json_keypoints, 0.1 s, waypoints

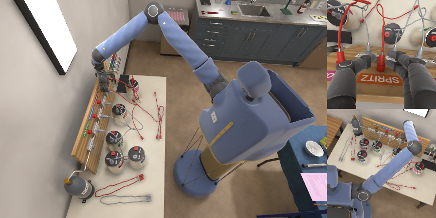R 766 -648 414, -3 1 -100, 29 96 0, 28, tips 0 -26 176, 15 24 178, -15 24 178. Base. Camera 657 349 1460, -21 -53 -82, -95 29 6
{"arm": {"points": [770.4, -649.2, 533.8, 759.6, -671.2, 413.9, 773.3, -625.6, 413.8], "thumb": [0.0, -25.9, 176.3], "index": [15.2, 24.4, 177.6], "middle": [-15.2, 24.1, 178.0]}, "base": [0.0, 0.0, 0.000]}

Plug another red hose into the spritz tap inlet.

{"arm": {"points": [768.5, -647.8, 541.9, 757.9, -669.7, 422.0, 771.2, -624.1, 421.9], "thumb": [0.0, -26.8, 176.6], "index": [15.2, 24.5, 177.8], "middle": [-15.2, 24.5, 178.2]}, "base": [0.5, -0.2, 0.001]}
